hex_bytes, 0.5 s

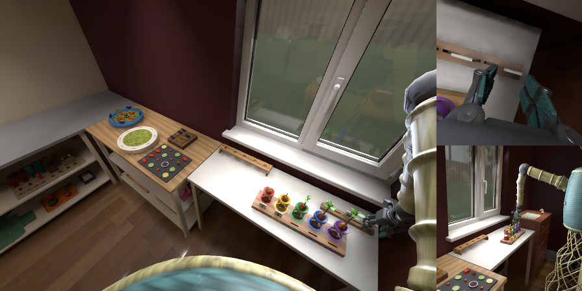R 720 797 325, 13 98 16, 80 0 -60, 56. Base. Camera 1668, 0 67 75, 100 0 0

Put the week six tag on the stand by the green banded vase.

7FA7FC8F6800800800800800800800
